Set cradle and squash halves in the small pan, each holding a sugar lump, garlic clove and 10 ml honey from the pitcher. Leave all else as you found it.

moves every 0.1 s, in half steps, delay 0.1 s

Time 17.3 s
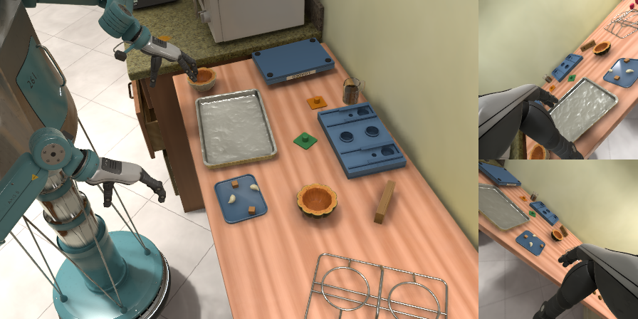C547 R428687403500600500599500515096t515488623i521606624m504606625e353667356 L439685507500600500401500486096t515512623i521394624m504394625e393649573

hold
R500506500 L500506500e497516497
R502518500e502516500 L500518500e491548490
R502534500e501530498 L500534500e490578486
R504550499500500502500e502542500 L500548500e488592482
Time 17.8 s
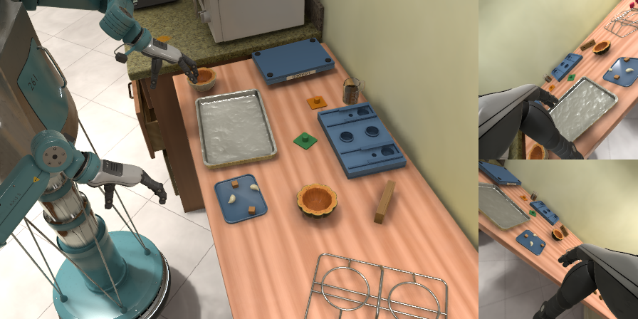C547 R428691403500600500599500515096t515488623i521606624m504606625e353670356 L439689507500600500401500486096t515512623i521394624m504394625e391658571

R504562499e499546502 L500558500e486596483
R502562500499500502500e500546502 L500554500500500500500e488588482
R500554500499500502500e504544501 L500546500e494576485
R502550501501500504500e506544501 L500544500e494572485
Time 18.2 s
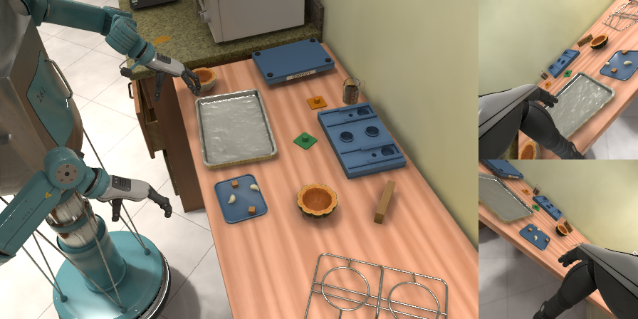C547 R428703403498600499599502515096t515488623i521606624m504606625e353680356 L439700507500600500401500486096t515512623i521394624m504394625e389676568

R504550501e506544501 L502544500e494570485
R502550501499500502500e506544501 L500542500e494572483
R502546500499500502500e506542501 L498538500e495572479
R502534500e510538498 L500526498e498570474
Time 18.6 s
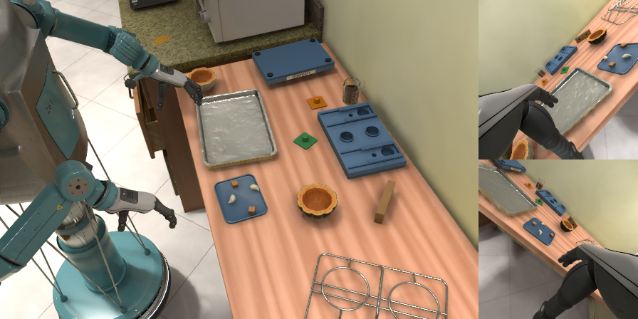C547 R429714404496600499599504514096t515488623i521606624m504606625e354689357 L439709507500600500401500486096t515512623i521394624m504394625e388691564

L500512500e496548476
Le496522484
hold
hold
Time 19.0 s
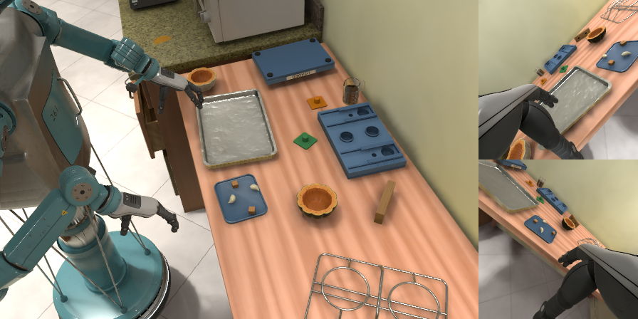C547 R429715403496600499599504515096t515488623i521606624m504606625e355692356 L439710507500600500401500486096t515512623i521394624m504394625e387698561

hold
hold
B501497504
B502488515
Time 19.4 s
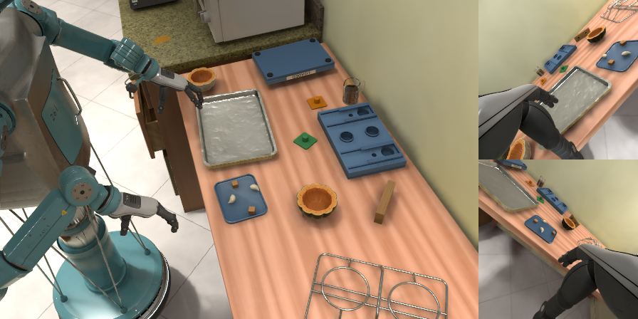C547 R430715404496600499599504515096t515488623i521606624m504606625e356692356 L439710507500600500401500485096t515512623i521394624m504394625e387698561

B505475530
B509462545
B512453557
B513447565
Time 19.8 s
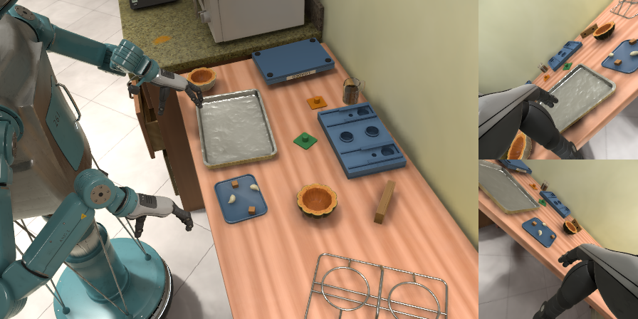C547 R443715402496600499596504527096t515488623i521606624m504606625e376692346 L440710506500600500404500473096t515512623i521394624m504394625e381698553

B514444569
B515444569
B514447565
B511454557
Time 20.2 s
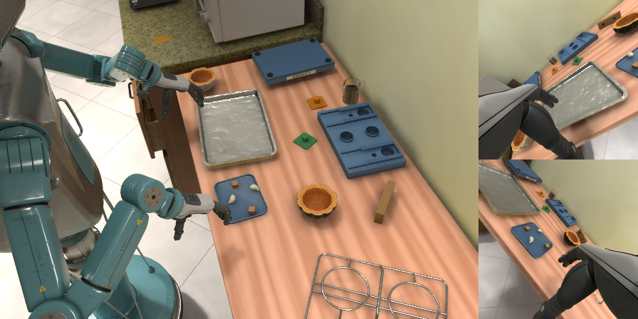C547 R467716403496600498589505546096t515488623i521606624m504606625e412692335 L442710504500600500411500454096t515512623i521394624m504394625e375698539

B509464546
B506475531
B503488515
hold
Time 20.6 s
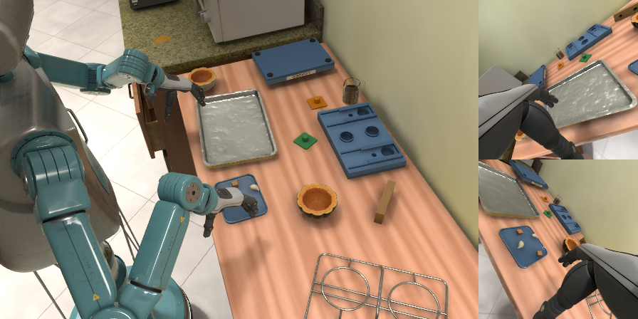C547 R478716406496600498583505555096t515488623i521606624m504606625e431692332 L443711504500600500416500445096t515512623i521394624m504394625e373698531

hold
hold
hold
hold
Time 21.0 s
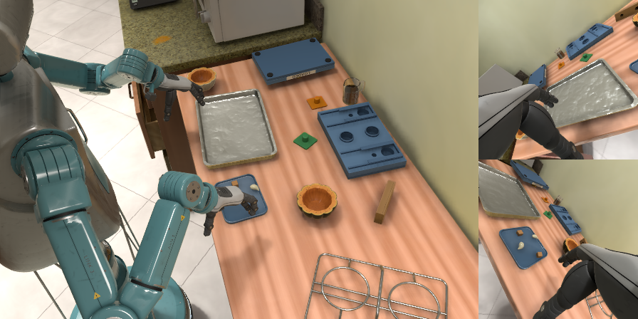C547 R477716406496600498584504555096t515488623i521606624m504606625e430692332 L443710504500600500416500445096t515512623i521394624m504394625e373698532

hold
R516500493500506500500t500501500i500499500m500499500
R537500481500512500500t500506501i500494501m500493500
R562502468500520498500t500511501i500489501m500488500
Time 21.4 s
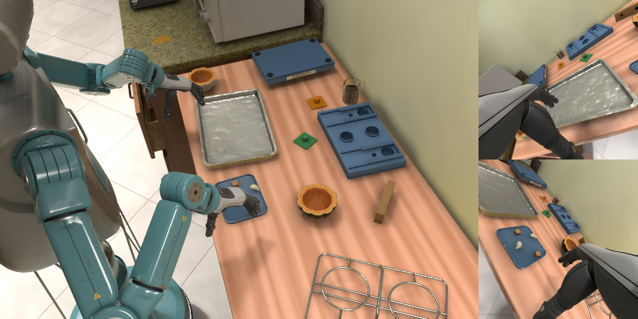C547 R481716405496600498586504551096t515490624i521603625m504604625e431692332 L443710504500600500416500445096t515512623i521394624m504394625e373698532

R580502457500526498500t500515501i500486501m500488500
R594502450500530498500t500513500i500488500m500488500
R601502447500532498500t500512500i500489500m500488500
R603502446498532498500t500513500i500489500m500488500
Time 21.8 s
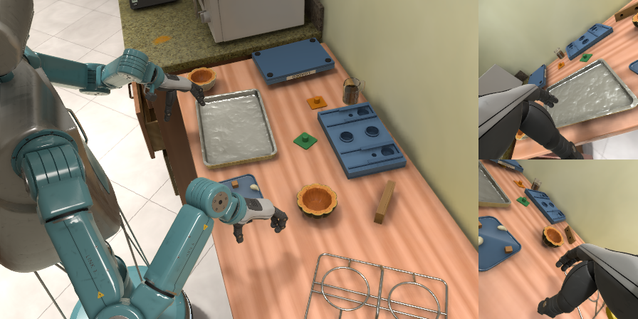C547 R499716395496600499594504533067t515506624i521587625m504589625e435691334 L443710504500600500416500445096t515512623i521394624m504394625e373698532

R603500446498532498500t500513500i500488500m500488500
R603500446499534496500t500511500i500488500m500488500
R603502448501534496500t500501500i500498500m500499500
R603502448499534496500t501511498i500492499m500496499
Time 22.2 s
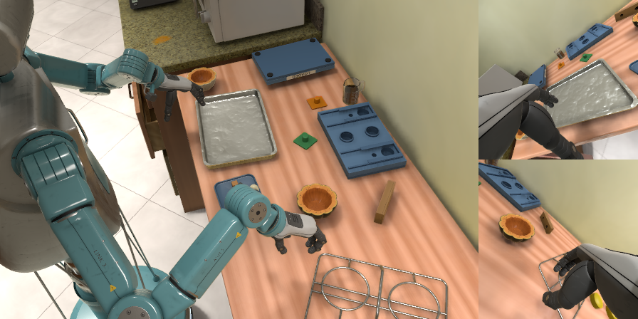C547 R521716384497600500600503510041t515519624i521574626m504576625e443688337 L443710504500600500416500445096t515512623i521394624m504394625e373698532

R603502446498532498500t500501500i500497500m500496500
R603502448498532498500t500503500m500495500
R603502448501532496500t500503500i500497500m500499500
R598504451499532496500t501516497i500489498m500496499
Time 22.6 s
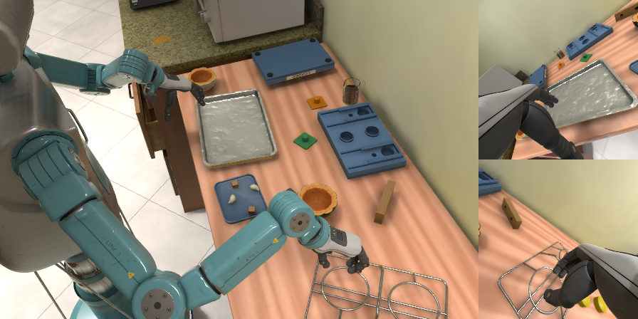C547 R542717373498600500599502486034t515522624i521571625m504572625e454685346 L443710504500600500416500445096t515512623i521394624m504394625e373698532

R589508455499528496500t499500500i500501500m500499500
R568512467499522496500t499496501
R543518480498514498500
R520512492i500502500
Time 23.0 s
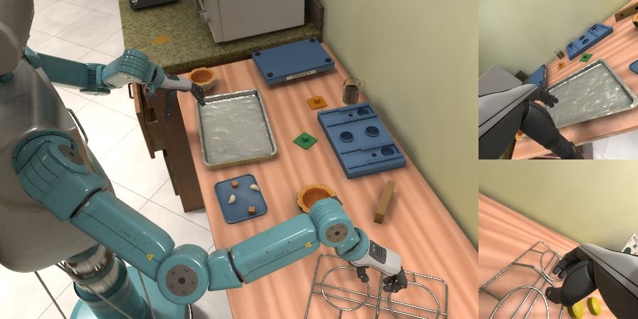C547 R557719365499600500595501470032t515524624i521571625m504571625e463682356 L443710504500600500416500445096t515512623i521394624m504394625e373698532

hold
hold
R500500500
hold
R502510498t500506500i500495500m500495500
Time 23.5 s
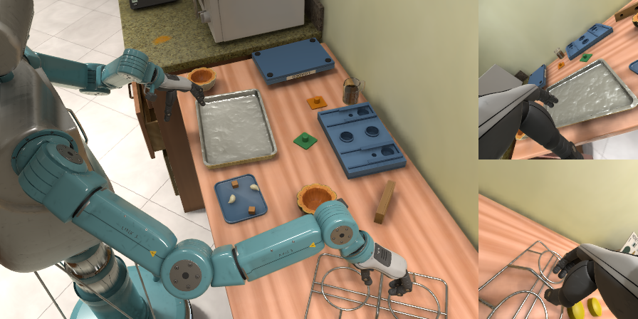C547 R557720365500600500595500470033t515523624i521571625m504571625e464682356 L443710504500600500416500445096t515512623i521394624m504394625e373698532

R505526497i500490500m500490500
R507536497i500493500m500495500
R504536499t500505500i500495500m500495500
R502528500t500504500i500497500m500497500
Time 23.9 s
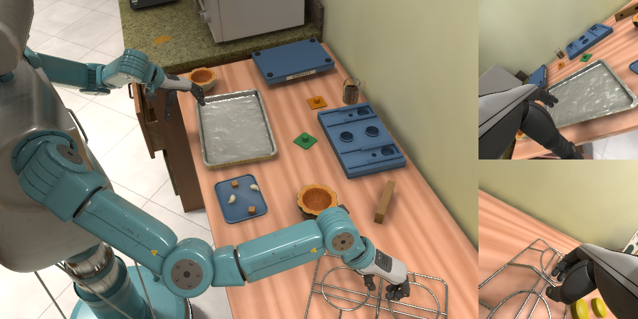C547 R559726364500600500595500470019t515529625i521563625m504564625e464683358 L443710504500600500416500445096t515512623i521394624m504394625e373698532

Rt501503499i500498499m500498499
Rt500502500i500499500m500498500
Rt500503499i500498500m500499500
Rt500506499i500496500m500498500
Rt500501500i500498500m500498500
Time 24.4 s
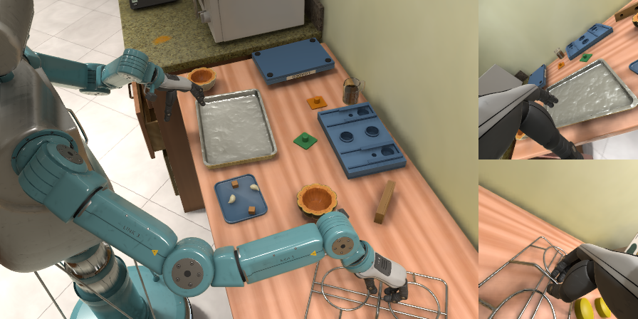C547 R558727364500600500595500470011t515534624i521559625m504561625e463684358 L443710504500600500416500445096t515512623i521394624m504394625e373698532

Rt500502501i500496500m500495500
Rt500502501i500496500
Rt500504500m500495500
Rt500505500i500495500m500495500
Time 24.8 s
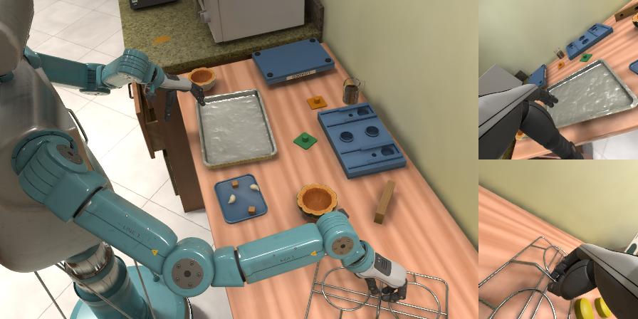C547 R558727364500600500595500470004t515537625i521555625m504556625e463684358 L443710504500600500416500445096t515512623i521394624m504394625e373698532

Rt500500499i500501500m500495500
Rt500504498i500498499m500500499
Rt501509497i500496498m500500498
Rt501513496i499494498m500499498
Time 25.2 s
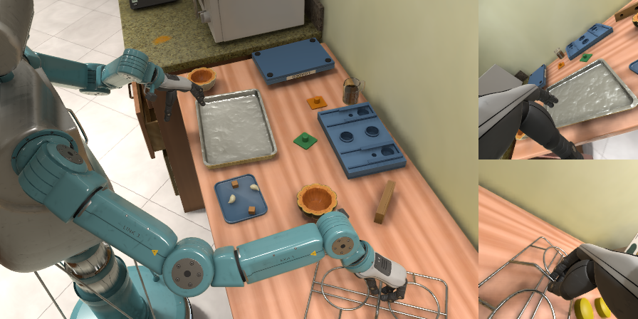C547 R558728364500600500595500470003t515537624i521555625m504555625e463684358 L443710504500600500416500445096t515512623i521394624m504394625e373698532

Rt501511497m500497499
Rt501509497
Ri500493497m500496498
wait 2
R500482500 L501498516
R500462500 L504496538500498500500
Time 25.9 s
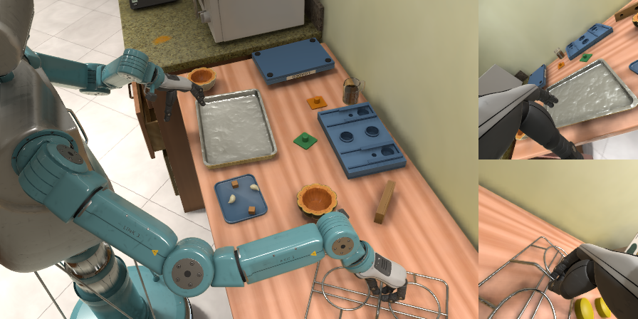C547 R558728364500600500595500470001t515538624i521554625m504555625e463684358 L443710504500600500416500445096t515512623i521394624m504394625e372698532

R500440500500500498500 L507494567
R498428502500498498500 L508494589500496500500
R491420512500494500500 L509492604500496500500
R484422529500488500500 L510492608500496500500
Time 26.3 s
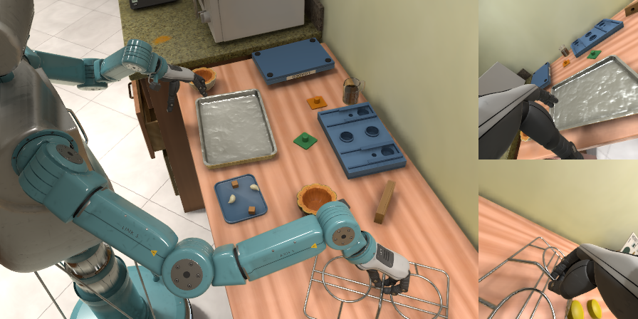C547 R558715365501600500596499471001t515538624i521554625m504555625e464680356 L444709519500600500417500444096t515512623i521394624m504394625e367695539

R470442555500480500500 L511492613500496498500
R458466575500470502500 L511492613500496498500
R449486589500464502500 L511490613500496500500
R446496595502462500500 L512490611500496500500
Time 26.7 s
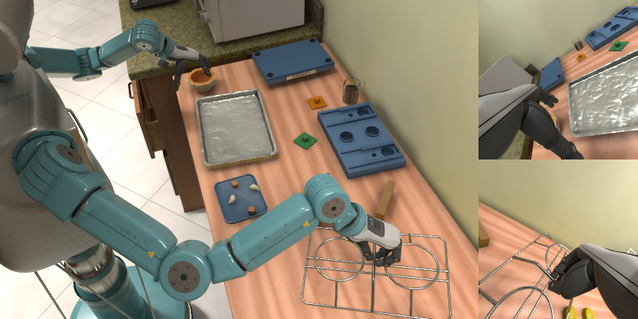C547 R550704379501600499600499490001t515538624i521554625m504555625e463681354 L447707545500600499419499441096t515512623i521394624m504394625e362689545

R445500597502462500500 L511492606500496498500
R447500597502462500500e493514503 L508494598502496498500e496472522
R447500597500462502500 L507494575502496500500
R445500597500462502500 L506494552
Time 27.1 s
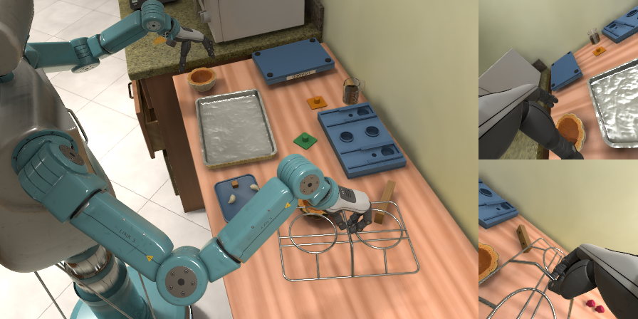C547 R540704397501600500599499514001t515538624i521554625m504555625e461685355 L449706564500600500421500439096t515512623i521394624m504394625e362684550

R445498597502462500500 L503498525
R447498597502462500500
R448498595500462500500
R447498597500462500500 L500500500
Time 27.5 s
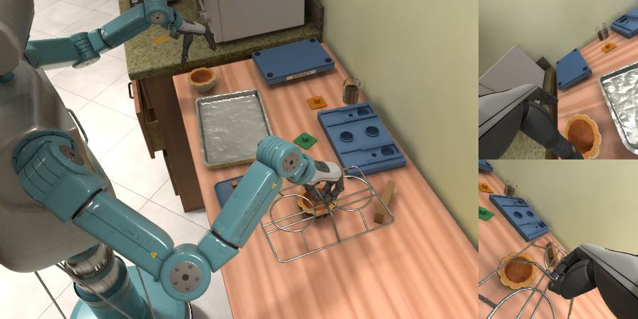C547 R529704417501600500591499540001t515538624i521554625m504555625e462688360 L449705569500600500421500439096t515512623i521394624m504394625e362683550

R445500597500462500500
R448498595502462500500
R448498595502462502500
R448498595500462502500
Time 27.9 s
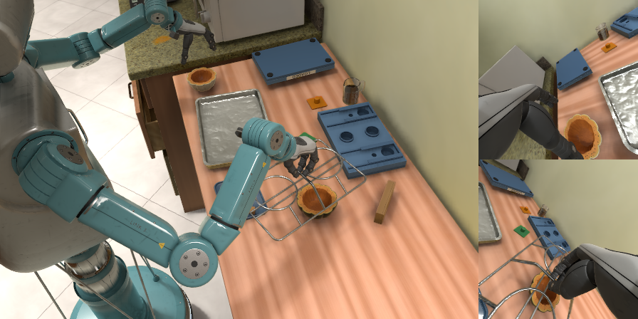C547 R518704437501600500577499564001t515538624i521554625m504555625e464690369 L449705569500600500421500439096t515512623i521394624m504394625e362683550

R445500597500462500500
R445500597502462500500
R448498595502464500500
R448498595500464500500
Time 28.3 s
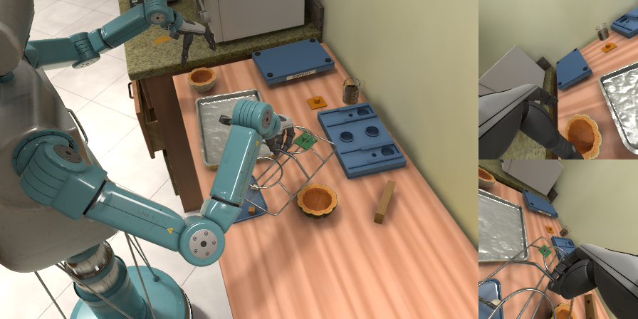C547 R507705457501600500557500582001t515538624i521554625m504555625e466691382 L449705569500600500421500439096t515512623i521394624m504394625e362683550

R448498595500462500500
R445498597500462500500
R445498597502462500500
R446498595502462500500
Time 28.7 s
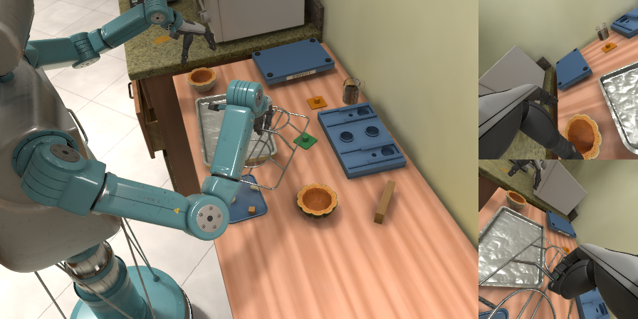C547 R496704477501600500533500595001t515538624i521554625m504555625e466689397 L449705569500600500421500439096t515512623i521394624m504394625e362683550

R448498595500462500500
R448498595500462500500
R448502595500464500500
R448508591502466498500
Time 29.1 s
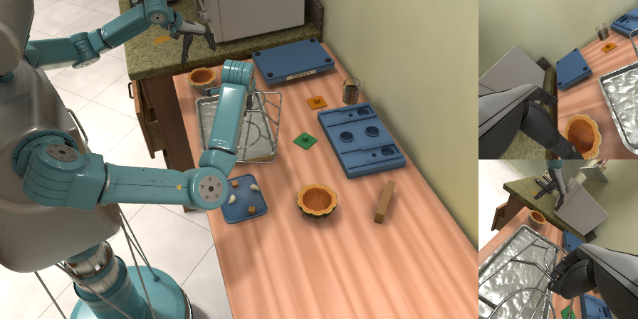C547 R485705497500600500506500600001t515538624i521554625m504555625e464684414 L449706569500600500421500439096t515512623i521394624m504394625e362683550

R455526579502470498500
R465544560502476500500t500509497m501497499
R481550535500486500500
R491542514500494500500
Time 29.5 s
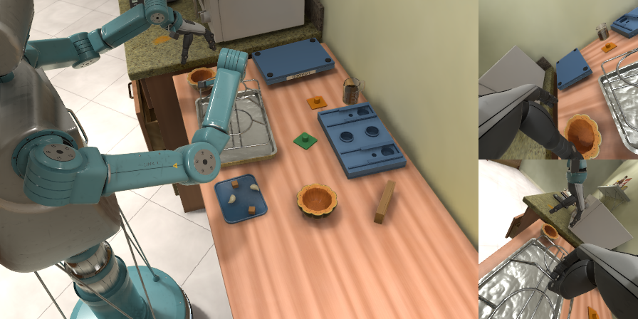C547 R476711512500600500486500599001t515538624i521554625m504555625e459683425 L449706569500600500421500439096t515512623i521394624m504394625e362683550

R500524502
hold
R500500500
hold
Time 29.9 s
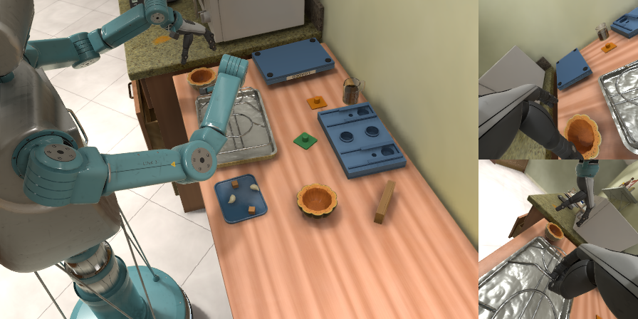C547 R476716513501600500484500599001t515538624i521554625m505555625e458684425 L449705569500600500421500439096t515512623i521394624m504394625e362683550

hold
R498512500498502500500
R498528502498504500500
R498542502498504500500
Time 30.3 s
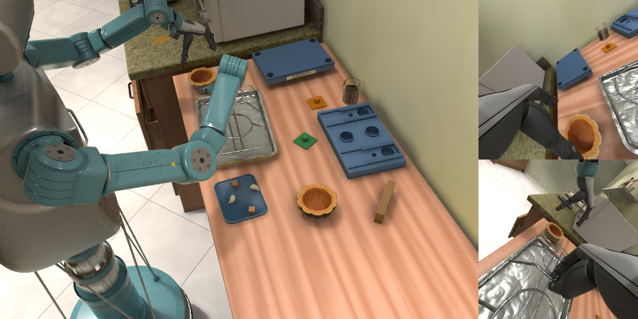C547 R475718513501600499485501599001t515538624i521554625m505555625e458685425 L449705569500600500421500439096t515512623i521394624m504394625e362683550

R500544500
R500536500
R500526500
R500512500
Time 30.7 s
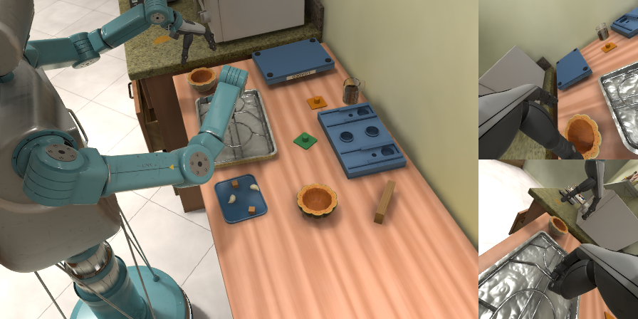C547 R475726513501600499487501599001t515538624i521554625m505555625e456687425 L449706569500600500421500439096t515512623i521394624m504394625e362683550

R500504500
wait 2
Rt501505499i500497499m500498499
Rt501500500i500500501m500500501
Rt500499500i500501500m500501500
R500502500t500499500i500502500m500502500
Rt500498499i500502499m500503499
Rt500497500i500503500m500503500
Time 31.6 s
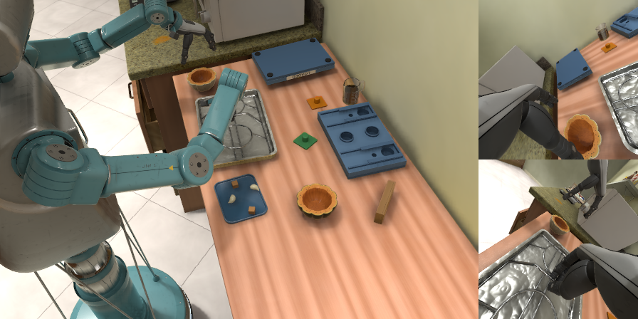C547 R475727513501600499487501599005t515536624i522556625m505557625e456688425 L449706569500600500421500439096t515512623i521394624m504394625e362683550

Rt500496500i500504500m500504500
Ri500504500
Ri500503500
Rt500499500m500501500
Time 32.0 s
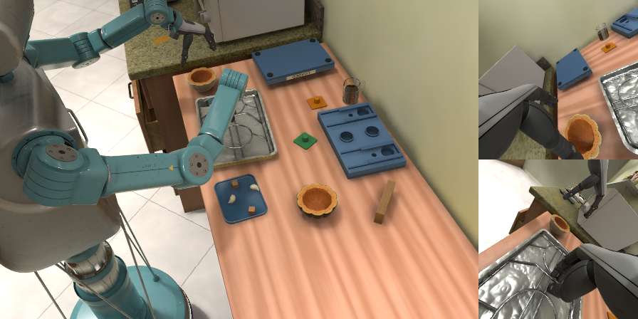C547 R475727514501600499487501599012t515533624i522560625m505561625e456688425 L449705569500600500421500439096t515512623i521394624m504394625e362683550

hold
Ri500501500
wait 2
Lt500501500i500498500
Lt500507497i500492496m500495498
Lt498514492i500483490m500489493
Lt500519488i500480487m500480487
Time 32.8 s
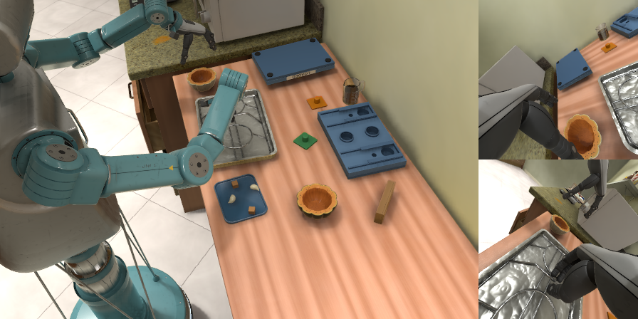C547 R475727514501600499487501599014t515532624i522562625m505561625e456688425 L449705569500600500421500439096t515519620i521389622m504389623e362683550

Lt502517487i500481485m500481486
Lt500511490
Lt501506494m500494494
Lt497502498
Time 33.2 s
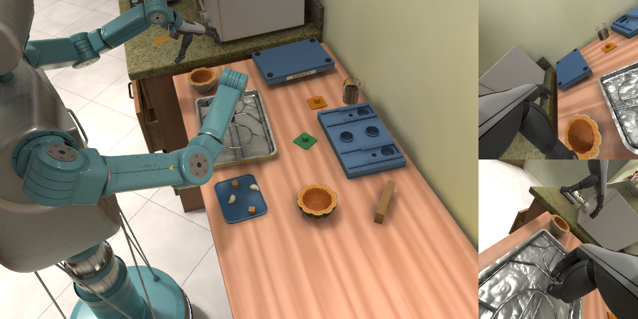C547 R475727514501600499487501599014t515532624i522562625m505561625e456688425 L449705569500600500421500439096t515535607i521371608m504371609e362683550

Lt500501499m500499499
R500494500 L500508502t500495505i500507506m500506506
R500484500 L501524504t501489509i500512510m500512510
R500472500 L502546511t500488509i500513510m500512510
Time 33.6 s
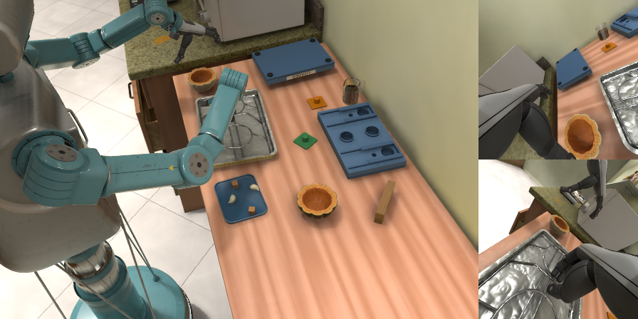C547 R475726513501600499487501599014t515532624i522562625m505561625e456687425 L449708569499600500421500439096t515532611i521376612m504375613e362684550

R500460500 L503566515500498498500t500490506i500506504m500506504
R500458500 L501572516t500495504i500503502m500503502
R500466500 L501558515t500500501i500505502m500503500
R500478500 L500536508t500507495i500502501m500502501
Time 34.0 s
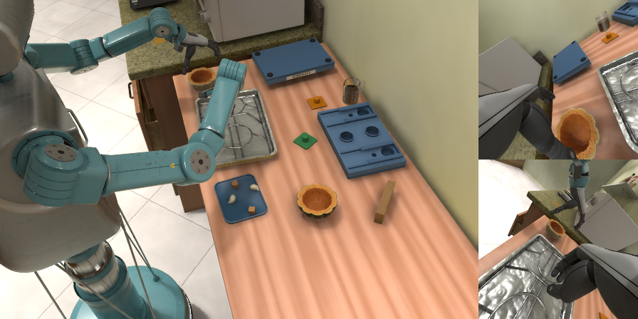C547 R475718513501600499487501599014t515532624i522562625m505561625e458685425 L450721572500600500422500438096t515522618i521384618m504382618e360688548

Lt500502498i500501501m500502502
Lt500499500
L500498502t500498501m500501501
Lt500497502
